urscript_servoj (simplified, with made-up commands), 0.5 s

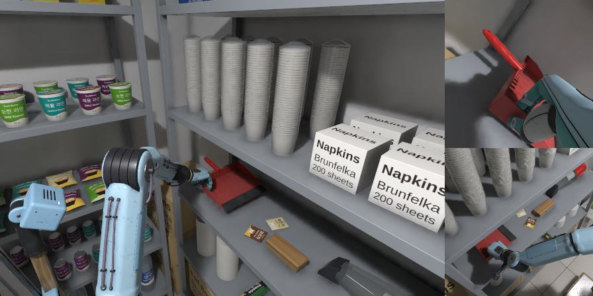R joints -46 21 2 107 93 -33 -69, 765 357 66, 35 5 -94, 93 12 35, 0, tips 16 36 123, 21 49 125, 5 48 123, -13 46 121, -27 48 109. Torso joints 497. Camera 229 -498 741, 54 72 -43, 80 -60 1
servoj([-0.8061, 0.3633, 0.0330, 1.8650, 1.6188, -0.5823, -1.2092])
rq_move(255)
set_thumb([0.016, 0.036, 0.123])
set_index([0.021, 0.049, 0.125])
set_middle([0.005, 0.048, 0.123])
set_ring([-0.013, 0.046, 0.121])
set_little([-0.027, 0.048, 0.109])
set_torso([0.497])

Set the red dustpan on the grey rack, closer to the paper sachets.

servoj([-0.7907, 0.3145, 0.0566, 1.8172, 1.7310, -0.6099, -1.3614])
set_thumb([0.019, 0.068, 0.108])
set_index([0.019, 0.027, 0.113])
set_middle([0.005, 0.044, 0.120])
set_ring([-0.012, 0.043, 0.119])
set_little([-0.027, 0.047, 0.109])
